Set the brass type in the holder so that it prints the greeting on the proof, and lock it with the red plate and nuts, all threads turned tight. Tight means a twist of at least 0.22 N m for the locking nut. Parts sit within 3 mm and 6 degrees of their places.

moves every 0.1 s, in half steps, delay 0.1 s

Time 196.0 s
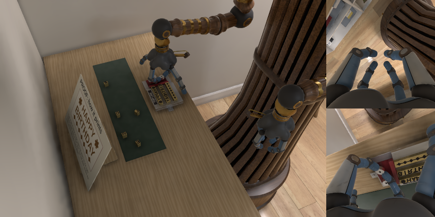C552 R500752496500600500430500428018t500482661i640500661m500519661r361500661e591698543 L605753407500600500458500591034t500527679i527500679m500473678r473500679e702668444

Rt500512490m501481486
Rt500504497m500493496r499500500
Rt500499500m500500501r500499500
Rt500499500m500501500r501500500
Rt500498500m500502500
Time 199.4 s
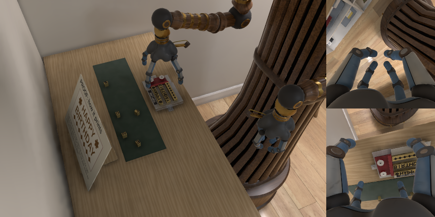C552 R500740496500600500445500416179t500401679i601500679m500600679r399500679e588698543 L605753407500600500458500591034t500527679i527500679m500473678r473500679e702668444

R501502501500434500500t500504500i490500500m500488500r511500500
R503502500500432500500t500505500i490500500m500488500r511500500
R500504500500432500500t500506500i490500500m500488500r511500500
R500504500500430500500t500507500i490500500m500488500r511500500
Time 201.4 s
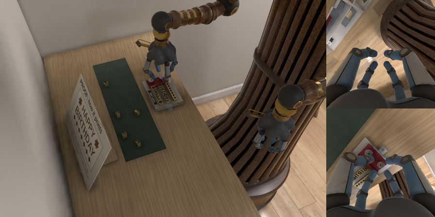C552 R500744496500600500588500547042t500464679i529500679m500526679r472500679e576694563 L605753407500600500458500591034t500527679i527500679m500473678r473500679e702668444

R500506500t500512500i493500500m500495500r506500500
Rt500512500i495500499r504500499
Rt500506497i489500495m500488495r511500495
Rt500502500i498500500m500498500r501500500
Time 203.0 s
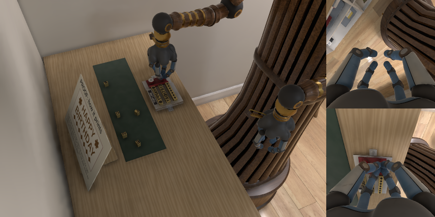C552 R500745496500600500590500457004t500489680i512500680m500513680r487500681e581696557 L606753407500600500458500591034t500527679i527500679m500473678r473500679e702668444

R500514503500606500500
R500514503500604500500
R500514503501604499500
R500514503501604499500
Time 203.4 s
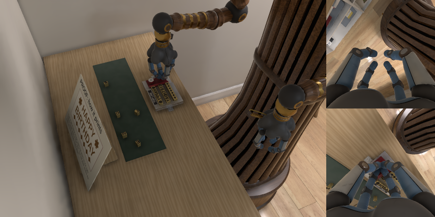C552 R500745496499600499533499406004t500488680i512500680m500512680r487500681e586697551 L606753407500600500458500591034t500527679i527500679m500473678r473500679e702668444

R501514501501602499500
R501514501501602499500
R501514501501600499500
R501514501500600497500
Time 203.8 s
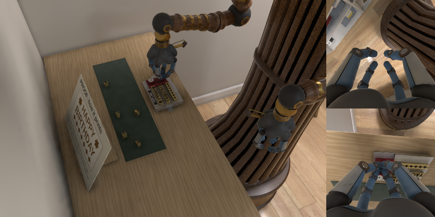C552 R500745496499600500449499414004t500488680i512500680m500512680r487500681e589698544 L606753407500600500458500591034t500527679i527500679m500473678r473500679e702668444

R501514501500600497500e507500490
R501514501501600499500
R503514503501600499500
R503514503499600499500
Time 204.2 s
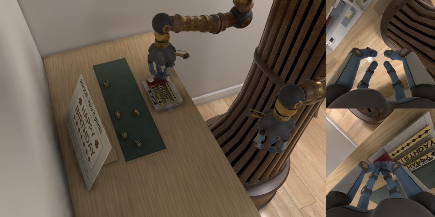C552 R500745496499600501404499472004t500489680i512500680m500512680r487500681e590698541 L606753407500600500458500591034t500527679i527500679m500473678r473500679e702668444

R503512503499600499500
R501512501500600497500
R503512500500600497500
R503512500500600500500
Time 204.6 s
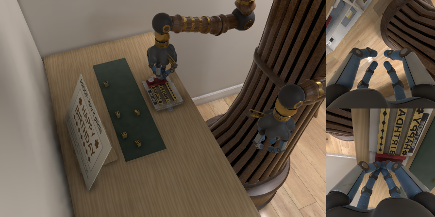C552 R500745496500600500407499537004t500489680i512500680m500512680r487500681e592698539 L606753407500600500458500591034t500527679i527500679m500473678r473500679e702668444

R503512500500592500500
R503512500499578499500
R503512500499568499500
R503512500499566499500
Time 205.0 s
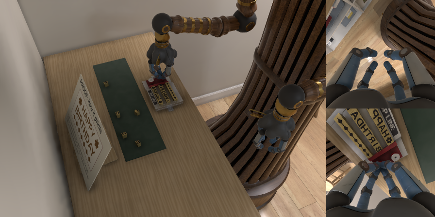C552 R500745496500600501451499587004t500489679i512500680m500513680r487500681e593698535 L606753407500600500458500591034t500527679i527500679m500473678r473500679e702668444

R503512500499578499500
R503512500500592500500
R503512500500598500500
R503512500500600500500
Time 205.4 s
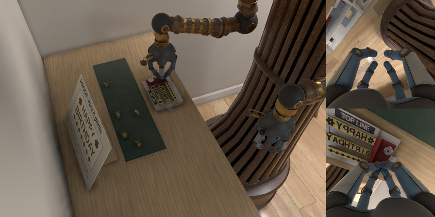C552 R500745496500600501518499598004t500489679i512500680m500513680r487500681e594698532 L606753407500600500458500591034t500527679i527500679m500473678r473500679e702668444

R503512500500600500500
R501512499499600501500
R501512499499582501500
R501512499500542500500
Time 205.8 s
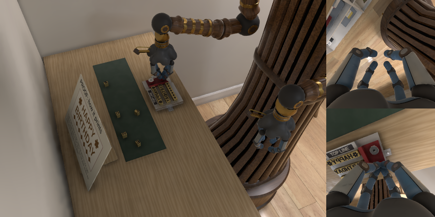C552 R500745496500600500574500567004t500489680i512500681m500512680r487500681e595698529 L606753407500600500458500591034t500527679i527500679m500473678r473500679e702668444

hold
hold
R501506499i457500465m500457465r543500465
R501500499500494500500t500522484i465500474m500465474r535500474
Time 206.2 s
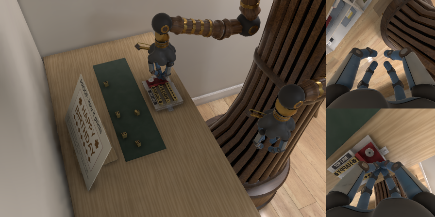C552 R500745496500600501585500552004t500488680i512500681m500512680r487500681e596698528 L606753407500600500458500591034t500527679i527500679m500473678r473500679e702668444

R501498499500458500500t500507493i486500489m500486489r514500489
R501498499500420500500t500495498i503500497m500503497r497500497
R500498500497404500500t500490502i506501499m500507499r494501499
R499496499497402500500i506500499m500508500r493500500
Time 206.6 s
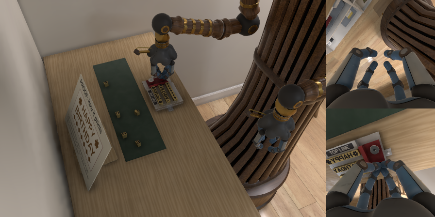C552 R500746496500600501558499581005t500488676i515500679m500512677r487500678e595698530 L606753407500600500458500591034t500527679i527500679m500473678r473500679e702668444

R500500500500402500500m500506501r495500501
R500500500500402500500i502500500
R501500501500402500500m500500501
R501500501500402500500
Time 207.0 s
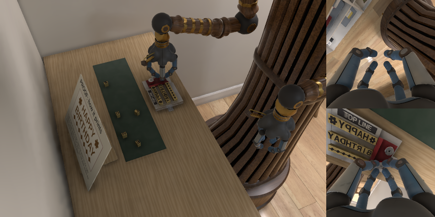C552 R500745496500600500487500599018t500482679i520500678m500519678r481500679e594698533 L606753407500600500458500591034t500527679i527500679m500473678r473500679e702668444

R500500500500402500500i499500500m500499500
R500500500500402500500
R499500501500402500500
R499500501500402500500
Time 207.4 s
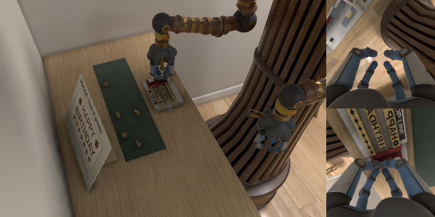C552 R500745496500600500423500563017t500481679i519500679m500519679r481500679e593698536 L606753407500600500458500591034t500527679i527500679m500473678r473500679e702668444

R500500500500402500500
R503500500500402500500
R501500501501402499500
R500500500501404499500e487500518
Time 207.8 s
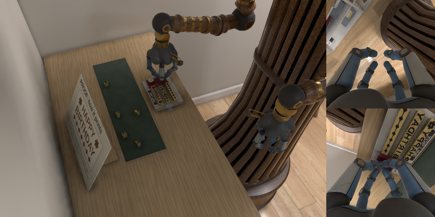C552 R500745496500600500400500493017t500481679i519500679m500519679r481500679e592698539 L606753407500600500458500591034t500527679i527500679m500473678r473500679e702668444

R500500500500404500500
R500500500500402500500
R500500500500402500500
R500500500500402500500
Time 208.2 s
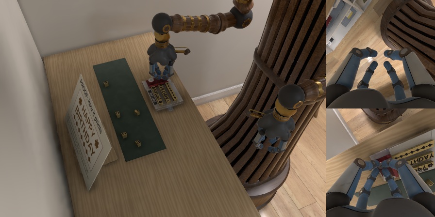C552 R500745496500600500431500427017t500481679i519500679m500519679r481500679e590698543 L606753407500600500458500591034t500527679i527500679m500473678r473500679e702668444

R501500501500402500500
R501500501500402500500
R501498501500400500500
R500498500500398500500
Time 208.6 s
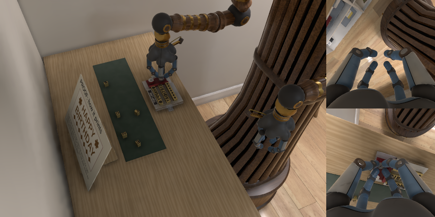C552 R500745496500600500510500400017t500481679i519500679m500519679r481500679e588697547 L606753407500600500458500591034t500527679i527500679m500473678r473500679e702668444

R500500500500398500500
R500500500500398500500
R500500500500398500500e482496529
R501500499500398500500
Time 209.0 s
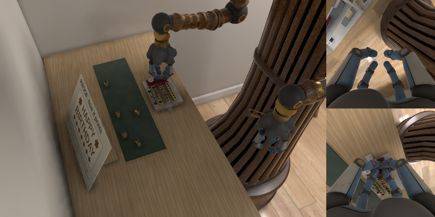C552 R500745496500600500577500437017t500481679i519500679m500519679r481500679e584697552 L606753407500600500458500591034t500527679i527500679m500473678r473500679e702668444

R501500501500398500500
R501498501500398500500
R500498500500396500500
R500500500500394500500
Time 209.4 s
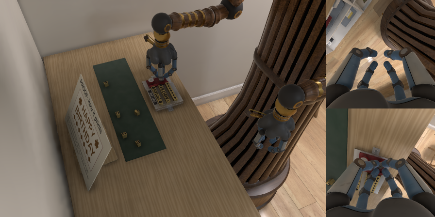C552 R500745496500600501600500500017t500481679i519500679m500519679r481500679e581696557 L606753407500600500458500591034t500527679i527500679m500473678r473500679e702668444

R500500500499422499500
R501500501497466500500
R501500501499494501500
hold
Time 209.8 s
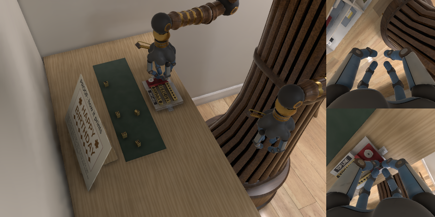C552 R500745496500600500589500545017t500481679i519500679m500519679r481500679e577694563 L605753407500600500458500591034t500527679i527500679m500473678r473500679e702668444

Rt500501500
Rt500505500i496500500m500495500r505500500e495498506
R499504499e489496512
R500508497t500505500i495500500m500495500r505500500e488494513
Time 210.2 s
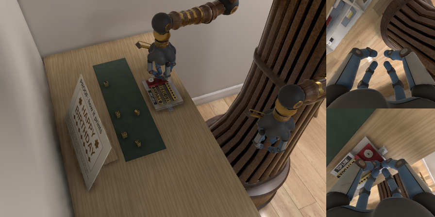C552 R500745496500600500590500544013t500484679i517500679m500517679r483500679e577694563 L606753407500600500458500591034t500527679i527500679m500473678r473500679e702668444

R501508501t500505500i495500500m500495500r505500500e489494515
R501508501500528500500t500505500i495500500m499495500r505500500e503500500
R500510500500572500500t500506500i494500500m499494500r506501500
R500510500500602500500t500505499i499501499m499498499r507500499
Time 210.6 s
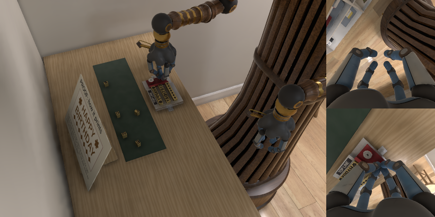C552 R500746496500600500595500530004t500489680i514499680m501513680r486500680e575693565 L606753407500600500458500591034t500527679i527500679m500473678r473500679e702668444

R500512500500610500500t500503498i496501498m499496498r504500498
R500512500501608499500t500514491i480500488m498480487r520500487
R501512501501606499500t500524483i466500476m498466475r533499475
R501512501501604499500t500531477i457500465m498457465r542499465
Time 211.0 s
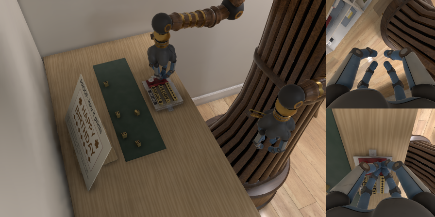C552 R500746496500600500587500451004t500489680i514500680m502513680r488501680e582696556 L606753407500600500458500591034t500527679i527500679m500473678r473500679e702668444

R501512501501604499500
R501512501501604499500
R501512501500604500500
R501512501500604500500
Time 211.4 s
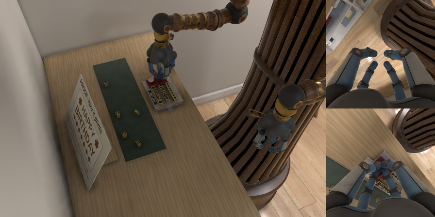C552 R500746496500600500518500402004t500489680i514500680m502513680r488501680e587697549 L606753407500600500458500591034t500527679i527500679m500473678r473500679e702668444

R503512500501602499500
R503512500501600499500
R503512500501600499500
R503512500499600499500
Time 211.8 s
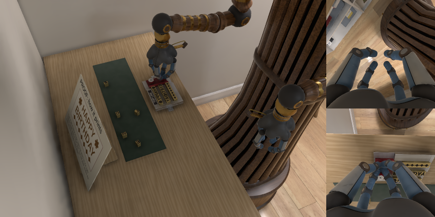C552 R500746496499600500453500412004t500489680i514500680m501513680r488501680e588698545 L606753407500600500458500591034t500527679i527500679m500473678r473500679e702668444

R503512500499600499500e507500490
R501512499501598499500
R501512499501598499500
R501512499499600499500
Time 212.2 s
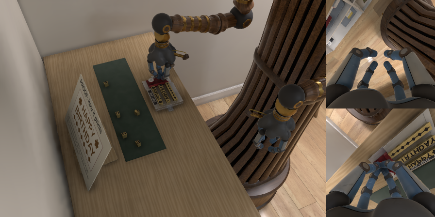C552 R500746496500600501403500476004t500489680i514500680m501513680r488501680e590698541 L606753407500600500458500591034t500527679i527500679m500473678r473500679e702668444

R501512499499600499500
R501512499500600500500
R501512499500600500500
R501512499499598499500
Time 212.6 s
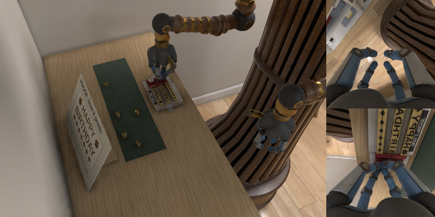C552 R500746496499600501413499550004t500490680i514500680m502513680r488501680e592698538 L606753407500600500458500591034t500527679i527500679m500473678r473500679e702668444

R501512499499594499500
R501512499500582500500
R501510499500570500500
R500510500499564499500
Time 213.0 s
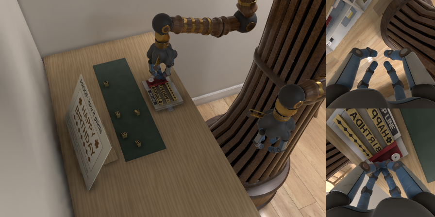C552 R500746496500600501453499588004t500490680i514500680m502513680r488501680e593698535 L606753407500600500458500591034t500527679i527500679m500473678r473500679e702668444

R500510500499572499500
R500510500500588500500
R500510500500596500500
R500510500500598500500
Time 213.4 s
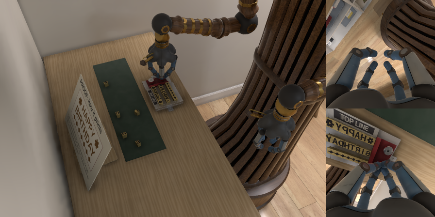C552 R500746496500600501511499599004t500490680i514500680m502513680r488501680e594699533 L606753407500600500458500591034t500527679i527500679m500473678r473500679e702668444

R500510500500600500500
R500510500499600501500
R500510500499592501500
R500510500500558500500
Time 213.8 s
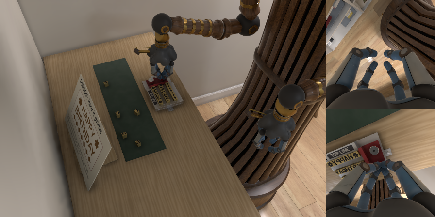C552 R500746496500600500580500560004t500489680i514500680m502513680r488501680e596698529 L606753407500600500458500591034t500527679i527500679m500473678r473500679e702668444

R500510500500522500500
hold
hold
R500504500t500530478i458500466m498458466r541499466
R500498500500492500500t500522484i467500476m498467476r532499476
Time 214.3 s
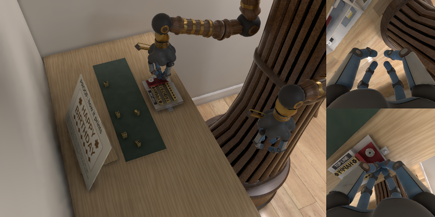C552 R500746496500600500586500552004t500490680i514500680m502513680r488501680e596698528 L606753407500600500458500591034t500527679i527500679m500473678r473500679e702668444

R500496500500458500500t500505494i487500491m498488491r511499491
R500496500500422500500t500493499i503500498m498504498r496499498
R500496500499404501500t500492500i505500499m499506499r494500499
R501496499499402501500t500492501i506499500m500507500r494501500
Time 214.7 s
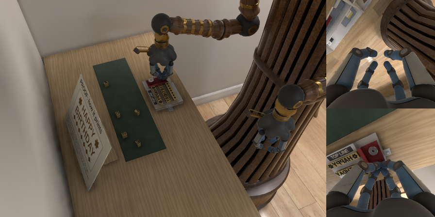C552 R500746496500600500558500581007t500487678i514500678m500513678r486499678e595698530 L605753407500600500458500591034t500527679i527500679m500473678r473500679e702668444

R503500500500402500500i504500501m500505501
R501500501500402500500t500499500m500501500r498500500
R499500501500402500500
R499500501500402500500r501500500
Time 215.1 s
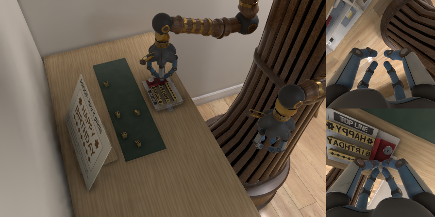C552 R500745496500600500487500599019t500481679i519500679m500519679r481500679e594698533 L606753407500600500458500591034t500527679i527500679m500473678r473500679e702668444

R500500500500402500500
R501500501500402500500
R501500501501402499500
R500500500501402499500
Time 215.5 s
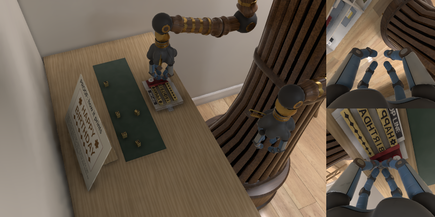C552 R500745496500600500422500563018t500481679i519500679m500519678r481500679e593698536 L606753407500600500458500591034t500527679i527500679m500473678r473500679e702668444

R500500500499404499500
R500500500499404499500
R500500500500402500500
R500500500500402500500
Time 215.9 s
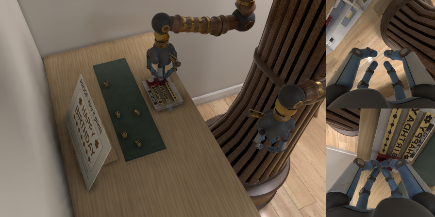C552 R500745496500600500400500494018t500481679i519500679m500519678r481500679e591698539 L606753407500600500458500591034t500527679i527500679m500473678r473500679e702668444

R501500501500402500500e491498522
R501500501500402500500
R500498500500402500500
R500498500500402500500
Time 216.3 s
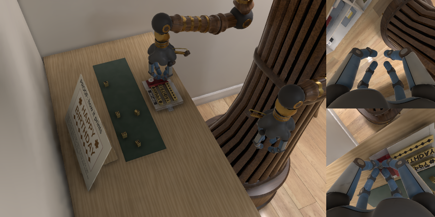C552 R500745496500600500425500434018t500481679i519500679m500519678r481500679e590698542 L606753407500600500458500591034t500527679i527500679m500473678r473500679e702668444

R500500500500402500500
R500500500500402500500
R501500501500404500500
R501500501500404500500
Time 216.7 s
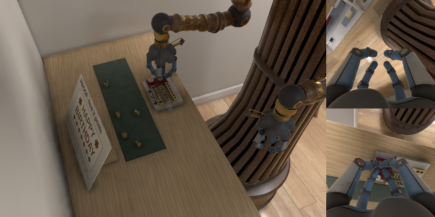C552 R500745496500600500500500400018t500481679i519500679m500519678r482500679e588698546 L606753407500600500458500591034t500527679i527500679m500473678r473500679e702668444

R501500499500400500500
R501500499500398500500
R500500500500398500500e484496529
R499498501500398500500
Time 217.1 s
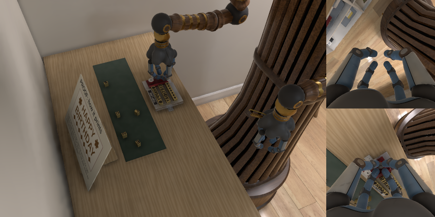C552 R500745496500600500562500422018t500481679i519500679m500519678r481500679e586697549 L606753407500600500458500591034t500527679i527500679m500473678r473500679e702668444

R500498500499398501500
R501500501499398501500
R503500500500396500500
R501500501500394500500
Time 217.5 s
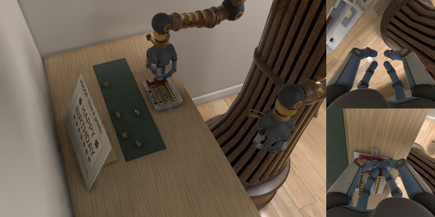C552 R500745496500600500599500488018t500481679i519500679m500519678r481500679e582696556 L606753407500600500458500591034t500527679i527500679m500473678r473500679e702668444

R500500500499418499500
R500500500500462500500
hold
hold
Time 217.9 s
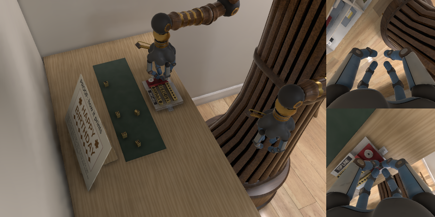C552 R500746496500600501589500545018t500481679i519500679m500519678r482500679e578694561 L605753407500600500458500591034t500527679i527500679m500473678r473500679e702668444

R501498499
hold
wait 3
R501504499t500505500i495500500m500496500r505500500e495496509
R503508500e491494516
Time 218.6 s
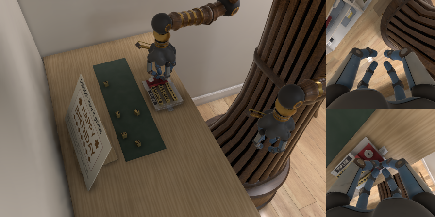C552 R500745496500600501590500544018t500481679i519500679m500519678r482500679e578694561 L606753407500600500458500591034t500527679i527500679m500473678r473500679e702668444

R501508501t500505500i495500500m500496500r505500500e491494519
R500508500499506499500t500505500i494500500m500495500r501500500e494496513
R501508501499544499500t500505500
R501508501500586500500t500506500i493500499m500494500
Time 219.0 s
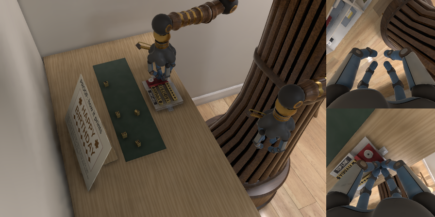C552 R500746496500600500591500542009t500486679i515500680m500516679r485500680e576693564 L606753407500600500458500591034t500527679i527500679m500473678r473500679e702668444

R501510499500606500500t500505499i492501498m500494499
R501512499500610500500t500500499i492501498m500493499
R501512499501608499500t500503498i495501497m500496498r503500499
R499512499501606499500t500514492i480501488m500482489r518500490
